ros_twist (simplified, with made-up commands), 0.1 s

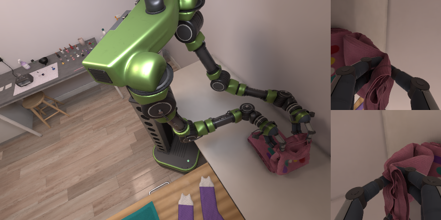R 628 -125 216, 69 -57 -44, -29 34 -89, 2, tips 0 2 143, 12 20 145, -12 23 145. L 739 -39 207, 43 -79 -45, 29 -35 89, 1, tips 0 3 144, 12 -14 146, -12 -17 145. Base. Camera 279 -496 1009, -29 47 -83, 93 33 -15

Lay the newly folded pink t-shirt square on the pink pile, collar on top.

right_twist: {linear: {x: -0.035, y: 0.044, z: -0.037}, angular: {x: 0.00, y: 0.00, z: 0.00}}
right_gripper: {position: 0.000}
right_thumb: {thumb_x: 0.000, thumb_y: 0.000, thumb_z: 0.000}
right_index: {index_x: 0.000, index_y: 0.000, index_z: 0.000}
right_middle: {middle_x: 0.000, middle_y: 0.000, middle_z: 0.000}
left_twist: {linear: {x: -0.030, y: 0.046, z: -0.037}, angular: {x: 0.05, y: 0.12, z: 0.06}}
left_gripper: {position: 0.000}
left_thumb: {thumb_x: 0.000, thumb_y: 0.000, thumb_z: 0.000}
left_index: {index_x: 0.000, index_y: 0.000, index_z: 0.000}
left_middle: {middle_x: 0.000, middle_y: 0.000, middle_z: 0.000}
cmd_vel: {linear: {x: 0.000, y: 0.000}, angular: {z: 0.00}}
